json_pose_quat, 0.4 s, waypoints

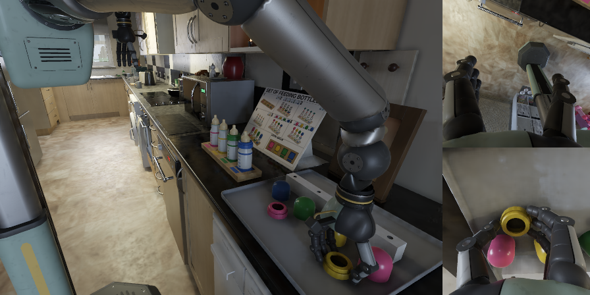R 394 -670 937, 0 -1 -100, 26 97 -1, 55, tips 0 -38 145, 23 26 146, 0 35 147, -23 27 146. L 364 318 1300, 0 1 -100, 0 -100 -1, 126, tips 0 76 145, 23 -74 147, 0 -74 147, -23 -74 147. Base. Camera -18 -794 1331, 59 72 -37, 77 -63 0
{"right": {"position": [0.394, -0.670, 0.937], "rotation": [0.001, -0.131, -0.991, 0.003], "gripper": 0.055, "thumb": [0.000, -0.038, 0.145], "index": [0.023, 0.026, 0.146], "middle": [0.000, 0.035, 0.147], "ring": [-0.023, 0.027, 0.146]}, "left": {"position": [0.364, 0.318, 1.300], "rotation": [0.004, -1.000, 0.000, -0.001], "gripper": 0.126, "thumb": [0.000, 0.076, 0.145], "index": [0.023, -0.074, 0.147], "middle": [0.000, -0.074, 0.147], "ring": [-0.023, -0.074, 0.147]}, "base": [0.000, 0.000, 0.000]}

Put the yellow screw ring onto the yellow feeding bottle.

{"right": {"position": [0.399, -0.655, 0.982], "gripper": 0.054, "index": [0.023, 0.023, 0.147], "middle": [0.000, 0.034, 0.147], "ring": [-0.023, 0.025, 0.147]}}
